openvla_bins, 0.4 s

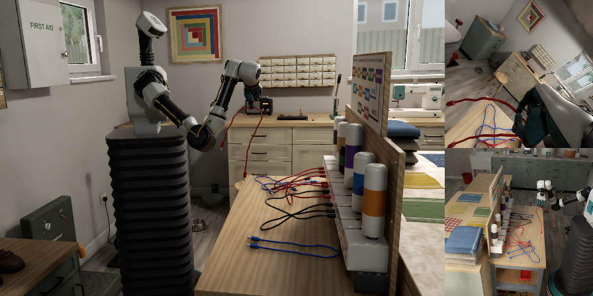R 125 -170 1607, 17 87 46, 1 -47 88, 0, tips 17 37 106, 19 51 108, 7 45 62, -10 43 56, -22 41 51. Base. Camera 593, -4 -97 -22

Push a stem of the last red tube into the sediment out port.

132 188 103 124 145 104 1 128 128 128 128 128 128 128 128 128 128 128 128 128 128 128 128 128 128
